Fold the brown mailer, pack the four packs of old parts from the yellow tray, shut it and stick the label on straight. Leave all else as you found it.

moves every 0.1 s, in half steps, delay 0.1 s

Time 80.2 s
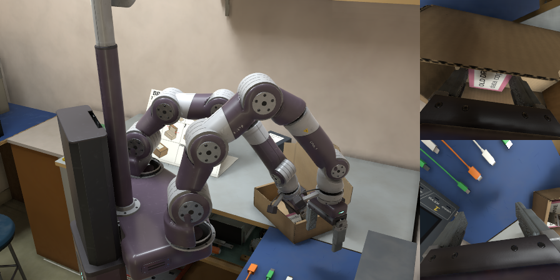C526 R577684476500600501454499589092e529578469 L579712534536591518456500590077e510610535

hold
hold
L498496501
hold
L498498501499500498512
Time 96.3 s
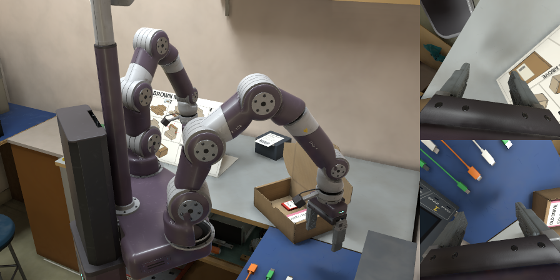C526 R577684476500600501454499589092e529578469 L478682602504600499501501600074e455570567

L381516558502518504500e469510540
L380516559502518504500e464514547
L380518559503518505500e459518550
L381518558503518505500e455522552
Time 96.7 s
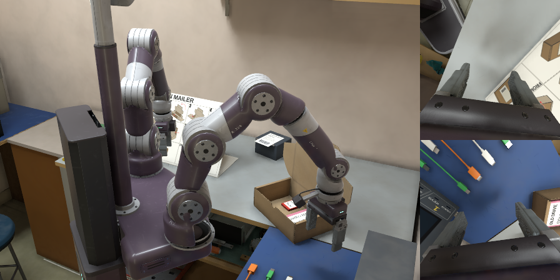C526 R577684476500600501454499589092e528578469 L453686615503600499514500599074e447573577

L381518558502518504500e449524553
L380518559502518504500e445530553
L380520559503518505500e444534551
L383520562503518505500e443540550
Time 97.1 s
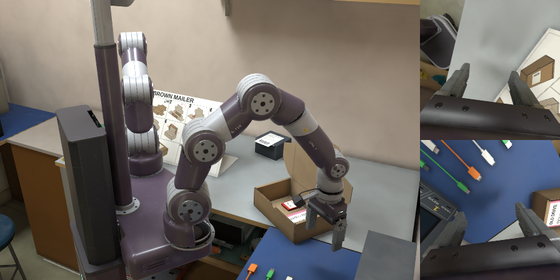C526 R577684476500600501454499589092e528578469 L428690628502600500528500596074e435579588

L390522565502518504500e442546552
L393524572502518504500e443554554
L399526582505516504500e447562557
L403528589505514504500e447572557
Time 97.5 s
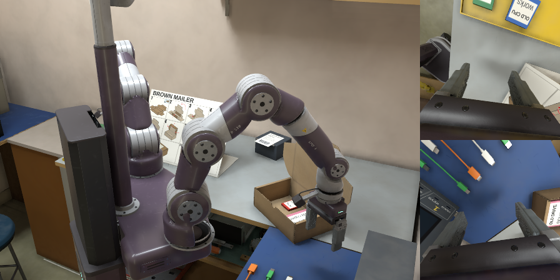C526 R577684476500600501454499589092e528578469 L405695644501600500540499592074e422590600

L407530592505512504500e449582557
L429524571505510504500e462568543
L465512533
hold
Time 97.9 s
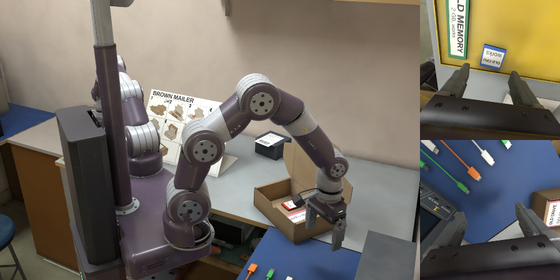C526 R577684476500600501454499589092e528578469 L389700660500600501547499588074e415603608

hold
L500498500501500502500
hold
hold
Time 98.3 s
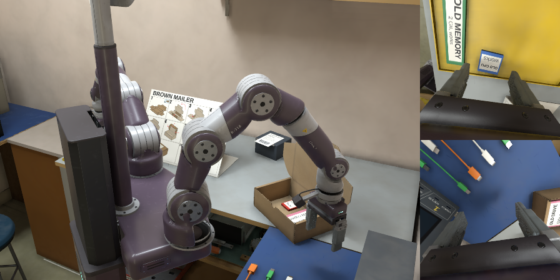C526 R577684476500600501454499589092e528578469 L388701661499600502548498588074e415604609

hold
hold
L503496496
L503496496
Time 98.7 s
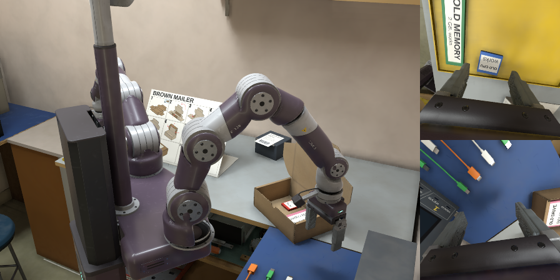C526 R577684476500600501454499589092e528578469 L388701661499600502548498588074e415603609

hold
hold
L496522497499504498500
L494544497496508497500
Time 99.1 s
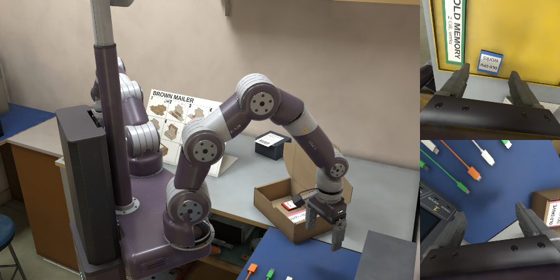C526 R577684476500600501454499589092e528578469 L388702661499600502549499587074e414605609

L495548498
L497540499497504499500
L499530498500504500500
L501522497
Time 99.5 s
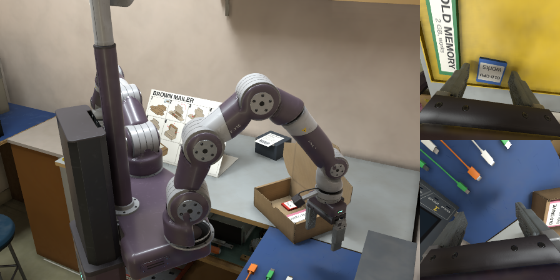C526 R577684476500600501454499589092e528578469 L387712661500600500552500585074e412612612

L501512497
hold
hold
L501498497500500500460
L501498497500500500460
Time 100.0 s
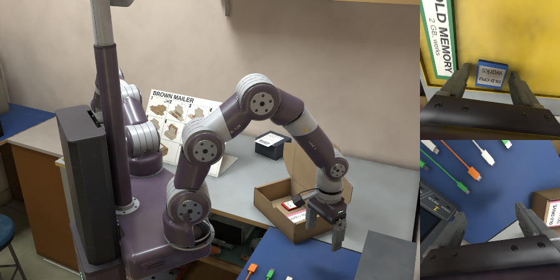C526 R577684476500600501454499589092e528578469 L387714661500600500552500585074e412613613

L499498498500500500460
L499498498500500500490
L499498498500500500490
L501498497500500500490
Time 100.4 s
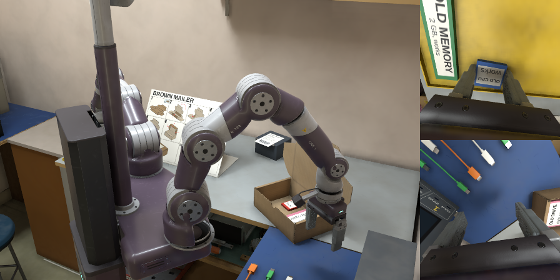C526 R577684476500600501454499589092e528578469 L387714661500600500552500585051e412613613

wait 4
L504464495501500502500
L511432487503498501500
L530428468503496501500
L550442445500492500500
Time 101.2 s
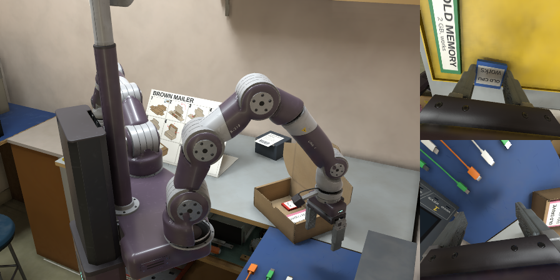C526 R577684476500600501454500589092e528578469 L388707660500600501552499585051e414607610

L569452430497490499500
L582458421496488497500
L592464418496486497500
L598466421496484497500
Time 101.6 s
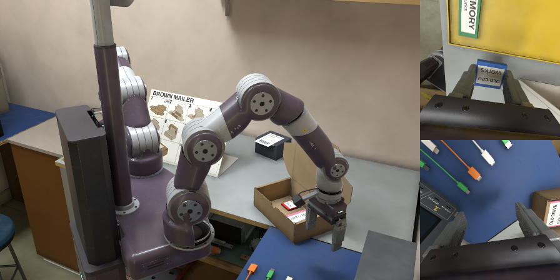C526 R577684476500600501454500589092e528578469 L402697646499600502546499589051e423590600

L606470426496482497500
L608474432499482498500
L611478437499482498500
L615478439499480498500
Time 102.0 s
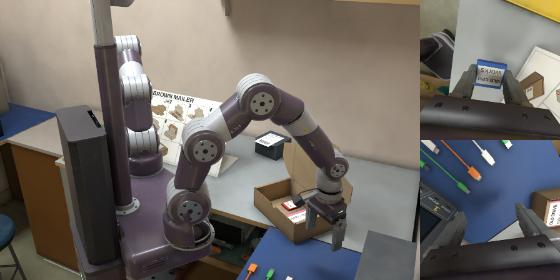C526 R577684476500600501454500589092e528578469 L427690629499600501532499595051e439577585

L615480439498480496500
L615480439498482496500
L614480442498482496500
L614480442498480496500
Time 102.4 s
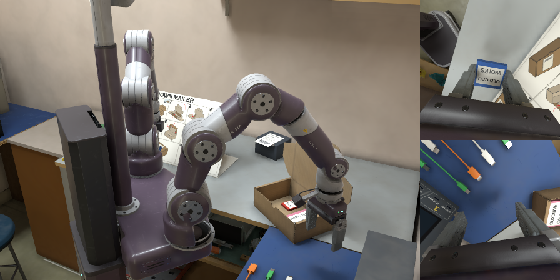C526 R577684476500600501454500589092e528578469 L449686617499600501520500598051e447573577

L613480440498480496500
L613482440498482496500
L613488440498480496500
L614492438498480496500
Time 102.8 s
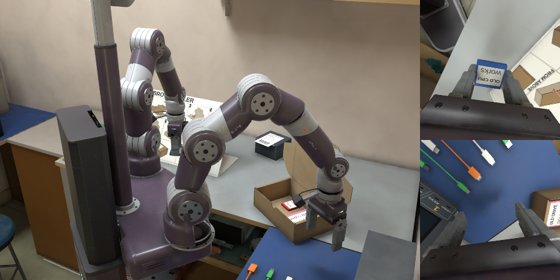C526 R577684476500600501454500589092e528578469 L476682603499600501504499600051e457570566

L613496436498480496500
L613500436500480496500
L613502436500478496500
L612504434498478496500
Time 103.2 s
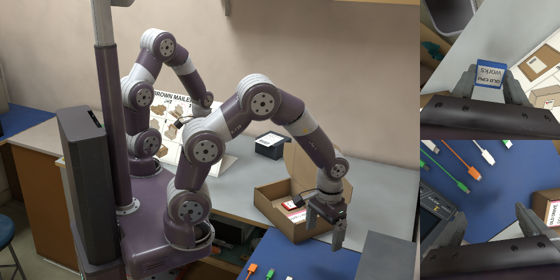C526 R577684476500600501454500589092e528578469 L498682591499600501491499600051e464571563

L612504434498480496500
L612506434498480496500
L611508432498480496500
L610510431498482496500
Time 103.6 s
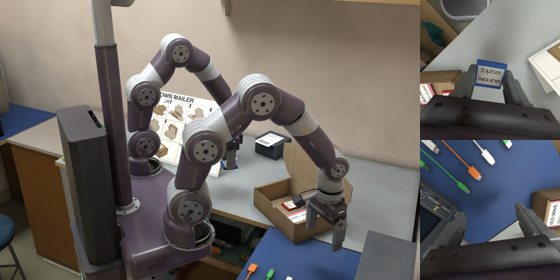C526 R577684476500600501454500589092e528578469 L525684575498600501473498596051e482576559

L610512431498482496500
L608514432498484496500
L597518436498486496500
L583526443500486496500
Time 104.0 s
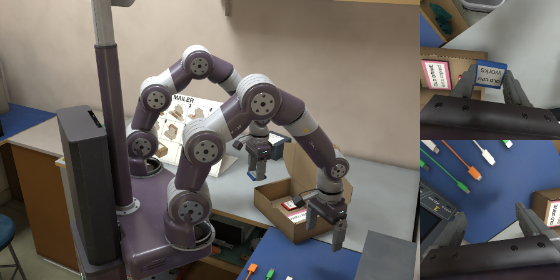C526 R577684476500600501454499589092e528578469 L548687560499600501462499592051e498585554

L565556456500490496500
L547584470
L524592485498498496500
L507582496
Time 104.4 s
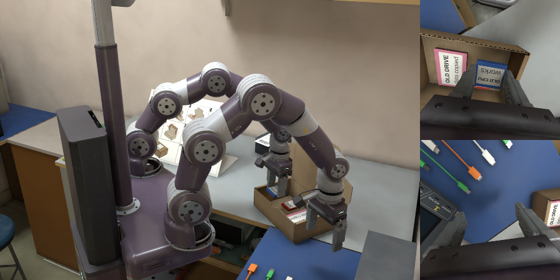C526 R578684476500600501454499589092e528578469 L561701551499600500456499590051e510599550

L500562500
L497542499
L497520499
L498506501500500500500
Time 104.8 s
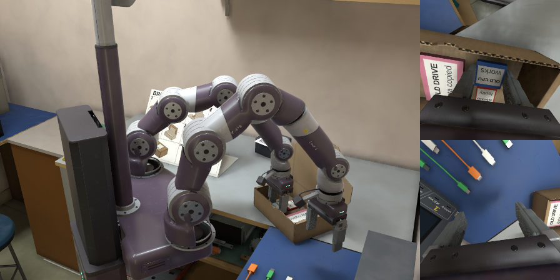C526 R577684476500600501454499589092e528578469 L561713551500600500456500590051e513605550

hold
hold
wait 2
L496498502
hold
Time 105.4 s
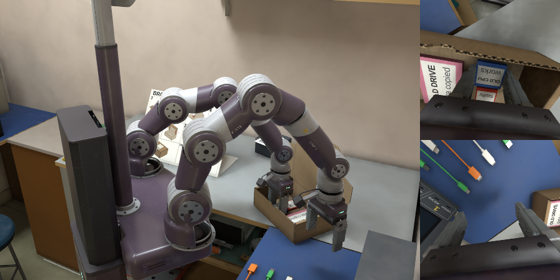C526 R577684476500600501454499589092e528578469 L561713551500600500456500590051e513605550

L496498502
hold
hold
L498500501500500500512
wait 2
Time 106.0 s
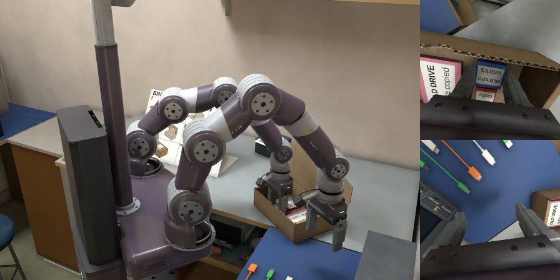C526 R577684476500600501454499589092e528578469 L561713551500600500456500590062e513605551

hold
L497492499
L497460499
L496426502
L493402504
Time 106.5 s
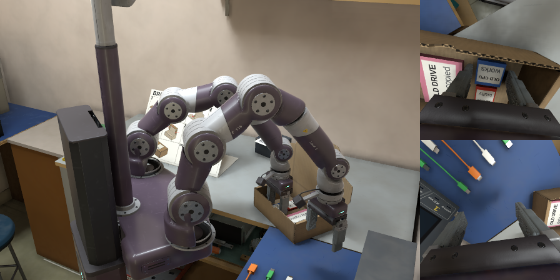C526 R578684476500600501454499589092e528578469 L561710551500600500456500590063e512603550

L484396509500500500497
L458416527500504500500
L430444547501510502500
L409466559499512503500
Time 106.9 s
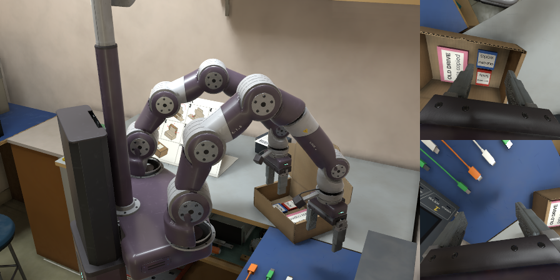C526 R577684476500600501454499589092e528578469 L557690554501600500457500590060e502589552

L397478566499514503495
L392482568501514502500
L389484568501514502500
L388488566499516503500
